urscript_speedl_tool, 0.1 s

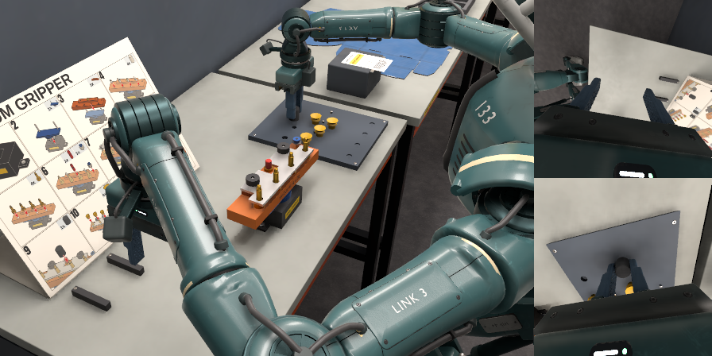R 65 676 1172, 1 100 0, 46 0 89, 24. L -134 527 517, -2 100 -1, -88 -1 48, 76. Base. Camera 699, 0 60 80, 100 0 0

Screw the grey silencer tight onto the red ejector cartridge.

speedl(in_tool([-0.005, -0.009, -0.079, 0.00, 0.00, 0.00]), a=5) # right
rq_move(254) # right
speedl(in_tool([0.000, 0.000, 0.000, 0.00, 0.00, 0.00]), a=5) # left
rq_move(79) # left
set_base([0.000, 0.000, 0.00])
